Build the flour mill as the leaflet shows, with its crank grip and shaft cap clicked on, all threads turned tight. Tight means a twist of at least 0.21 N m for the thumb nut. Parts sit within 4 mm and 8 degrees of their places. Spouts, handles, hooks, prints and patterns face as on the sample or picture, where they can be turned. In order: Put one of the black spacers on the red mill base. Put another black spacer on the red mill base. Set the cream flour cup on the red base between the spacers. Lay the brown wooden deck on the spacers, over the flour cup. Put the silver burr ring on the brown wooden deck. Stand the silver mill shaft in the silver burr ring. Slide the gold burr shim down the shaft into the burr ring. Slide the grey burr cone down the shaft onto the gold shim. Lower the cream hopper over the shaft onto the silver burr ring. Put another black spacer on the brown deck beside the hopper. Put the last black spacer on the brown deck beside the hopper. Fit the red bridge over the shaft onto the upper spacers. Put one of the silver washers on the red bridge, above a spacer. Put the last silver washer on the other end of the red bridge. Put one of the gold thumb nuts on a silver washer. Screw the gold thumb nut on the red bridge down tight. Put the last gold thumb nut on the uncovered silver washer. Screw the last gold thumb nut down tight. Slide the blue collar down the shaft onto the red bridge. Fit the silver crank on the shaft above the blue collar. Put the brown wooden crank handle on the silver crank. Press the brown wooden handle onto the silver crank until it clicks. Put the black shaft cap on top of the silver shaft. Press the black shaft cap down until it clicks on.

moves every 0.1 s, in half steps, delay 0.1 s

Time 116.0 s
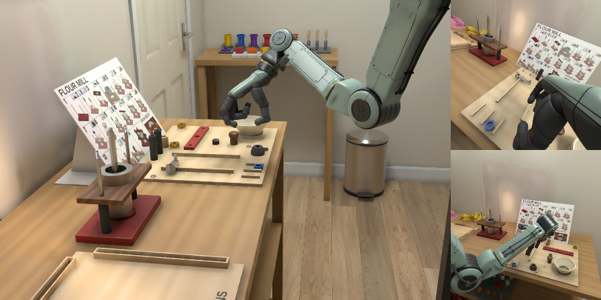C521 R513621603504596472400504501029t522523629i522590630m508552589r487548579e588594558

R532556538502502498500
R517556521
R508548507
R502536502
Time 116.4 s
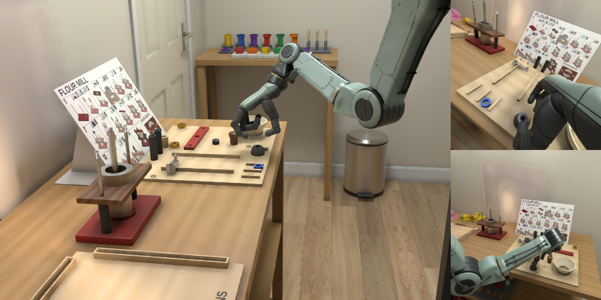C521 R519633610504596472400505502029t522523629i522590630m508552589r487548579e591594559

R500520500
R500506500
hold
hold
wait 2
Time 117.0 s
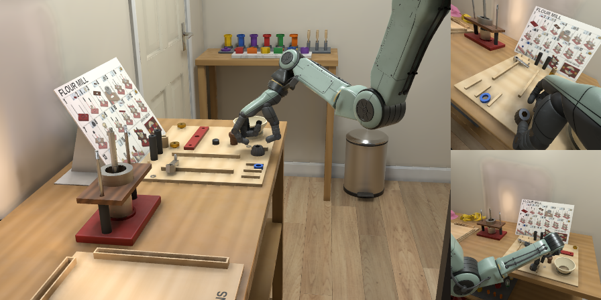C521 R519636611504596472400505502029t522523629i522590630m508552589r487548579e592595559

hold
R500510500
R500520500
R500528500
R500528500
